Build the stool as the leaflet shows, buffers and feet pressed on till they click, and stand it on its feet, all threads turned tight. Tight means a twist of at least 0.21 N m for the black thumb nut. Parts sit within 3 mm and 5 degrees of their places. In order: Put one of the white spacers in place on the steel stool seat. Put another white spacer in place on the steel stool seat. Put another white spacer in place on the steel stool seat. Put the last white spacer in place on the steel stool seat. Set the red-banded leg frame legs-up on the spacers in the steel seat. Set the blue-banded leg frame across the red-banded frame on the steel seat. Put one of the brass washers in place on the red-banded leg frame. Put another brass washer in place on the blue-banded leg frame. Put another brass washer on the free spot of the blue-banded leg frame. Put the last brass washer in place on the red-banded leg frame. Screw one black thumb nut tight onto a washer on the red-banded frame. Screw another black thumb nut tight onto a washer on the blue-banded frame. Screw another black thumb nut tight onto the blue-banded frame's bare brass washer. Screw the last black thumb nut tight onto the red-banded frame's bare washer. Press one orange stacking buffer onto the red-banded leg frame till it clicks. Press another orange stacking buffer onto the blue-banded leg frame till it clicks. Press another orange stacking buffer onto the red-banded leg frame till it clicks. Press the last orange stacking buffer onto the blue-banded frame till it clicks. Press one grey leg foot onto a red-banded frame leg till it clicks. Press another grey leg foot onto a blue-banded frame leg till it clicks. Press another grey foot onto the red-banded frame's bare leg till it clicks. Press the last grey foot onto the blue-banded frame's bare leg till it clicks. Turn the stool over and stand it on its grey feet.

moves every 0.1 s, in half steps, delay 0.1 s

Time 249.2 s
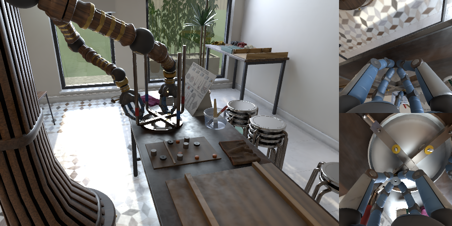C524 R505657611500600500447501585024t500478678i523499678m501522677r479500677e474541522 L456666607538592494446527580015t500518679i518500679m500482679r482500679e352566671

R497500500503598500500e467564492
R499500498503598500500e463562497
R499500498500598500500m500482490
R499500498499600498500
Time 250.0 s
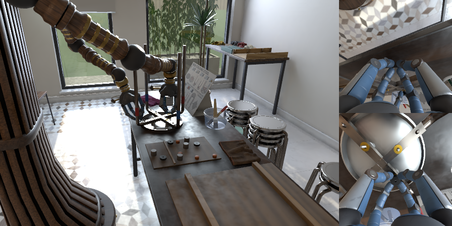C524 R505657611500600499587500550024t500478678i522500678m500522677r478500677e464558519 L457666607538592495446527580015t500518679i518500679m500482679r482500679e352566671

R499498498502598499500e494506505
R499498498502598499500
R500500500500596500500
R500498500500596500500 Lr496501503
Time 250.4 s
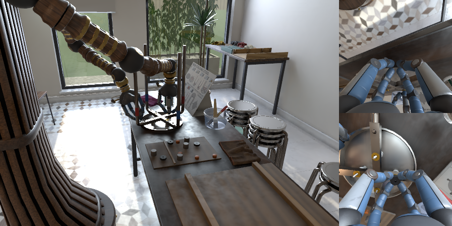C524 R505657611500600500599500486024t500478678i522500678m500522677r478500677e463560519 L457666607538592495446527580015t500518679i518500679m500482679r482500679e352566671

R499498498500598497500
R499500498500598497500e492504506
R500498500502596499500
R500498500502596499500
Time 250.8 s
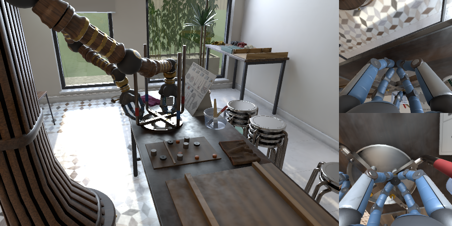C524 R504657611500600500555500417024t500478678i522500678m500522678r478500677e460562520 L457666608538592495446527580016t500518679i518500679m500482679r483500679e352566671

R500498500500582500500 Lr495502502
R500498500500542500500
Ri480498489m502481490
R499498498500500497500
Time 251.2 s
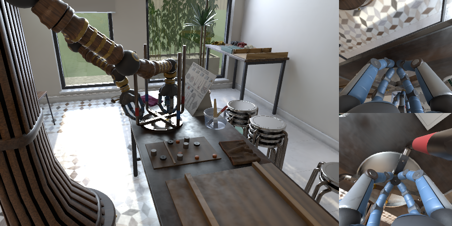C524 R504657611499600500520500402024t500478678i522500678m500522678r478500677e459563521 L457666607538592495446527580015t500518679i518500679m500482679r482500679e352566671

hold
R500498500500500500500
hold
hold
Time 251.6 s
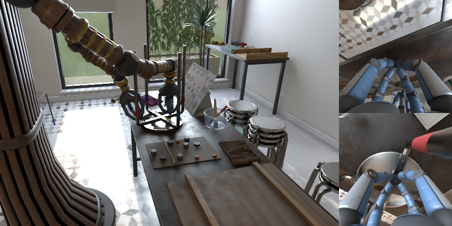C524 R504657611500600500520500402024t500478678i522500678m500522678r478500677e458564520 L457666607538592495446527580015t500518679i518500679m500482679r482500679e352566671

R499498498500500500500
Rr520499489
Lm500499501
hold
Rt500509496i485499493m501486493r514499493
R499498498500494500500t500502499i496500498m500496498r504500498
R500498500502488499500t500499500i501500500m500501500r499500500
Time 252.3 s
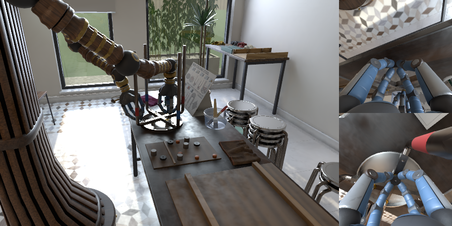C524 R504657611500600499519500402024t500478678i522500678m500522678r478500677e458564521 L457666607538592494446527580015t500518679i518500679m500483679r482500679e352566671

R502500499502478499500t500499500m500501500r499500500
R500500497500464500500t500498500i502499500m501501500r499500500
R500498497500438500500t500497500i502499500m501502500r498500500
R499496498500414500500t500493500i506500500m500507500r493500500
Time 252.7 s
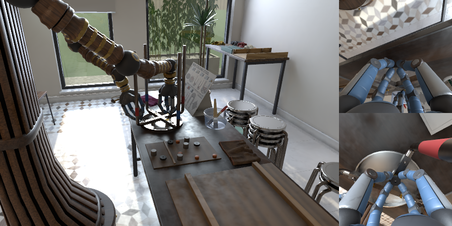C524 R504658611500600500536500407029t500476678i524501678m500524678r476500678e459563520 L457666607538592494446527580015t500518679i518500679m500482679r482500679e352566671

R499496498500406500500t500492500i508500500m500509500r490500500
R499498498500404500500m500507500e515482504 Lr496502503
R499498498501404502500t500497501i505500501r496500501
R500496497501406502500t500498501
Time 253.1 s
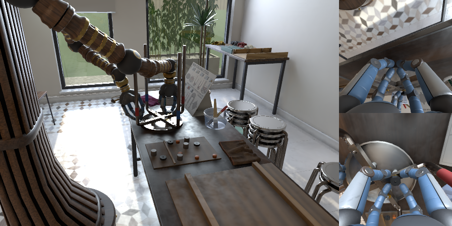C524 R504657612501600499592499460046t500468678i532500678m500533678r467500678e462561520 L457666607538592494446527580015t500518679i518500679m500482679r482500679e352566671

R498498497500406500500
R499498498500406500500
R499498498500406500500e510480507
R500498497500406500500
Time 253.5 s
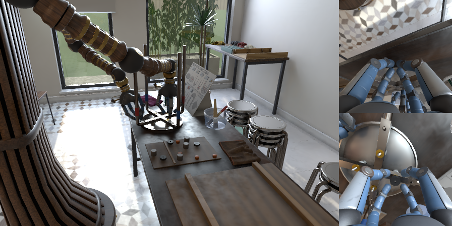C524 R504657612500600500597500523048t500466679i534500679m500534678r466500679e463560519 L457666607538592495446527580015t500518679i518500679m500482679r482500679e352566671

R500498497500406500500
R498498497500404500500
R498496497500404500500
R500496497498406501500e509480509 Lr495502502
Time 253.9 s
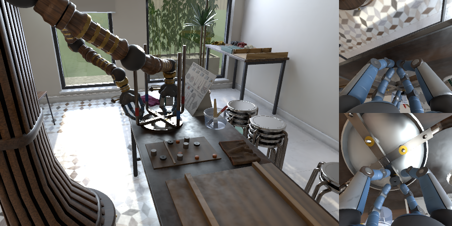C524 R505657611501600500556500583048t500466679i534500679m500534678r466500679e465557519 L457666607538592495446527580015t500518679i518500679m500482679r483500679e352566671

R500498497498406501500e514474512
R499498498500406500500
R498498497501406502500 Lm500498501
R498498497501406502500
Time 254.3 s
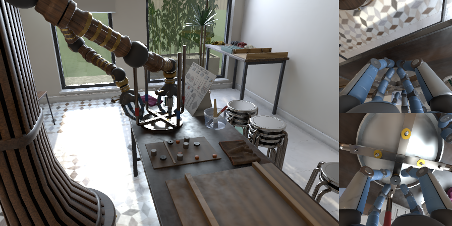C524 R505657612501600500486500599048t500466679i534500679m500534678r466500679e468554519 L457666607538592494446527580015t500518679i518500679m500482679r482500679e352566671

R500498497500406500500e504484512
R499498498500404500500
R499498498500404500500
R498500497500406500500
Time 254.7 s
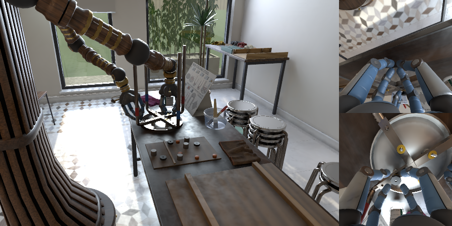C524 R505657611500600500423500563048t500466679i534500679m500534678r466500679e470551519 L457666607538592494446527580015t500518679i518500679m500482679r482500679e352566671

R500498497500406500500e503486510
R499496498500406500500
R499496498502406499500 Lm501498501
R498500497500406500500 Lr496501502
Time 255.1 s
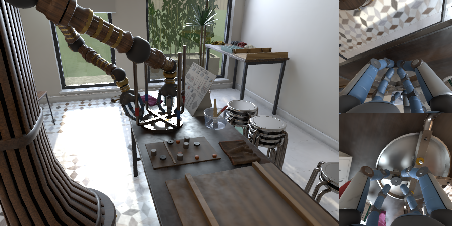C524 R505657612500600500400500495048t500466679i534500679m500534678r466500679e471549520 L457666607538592494446527580015t500518679i518500679m500482679r482500679e352566671

R499498496500404500500e503484510
R498498497500404500500e513466515
R499496498500428500500e511464519
R499496498501468502500
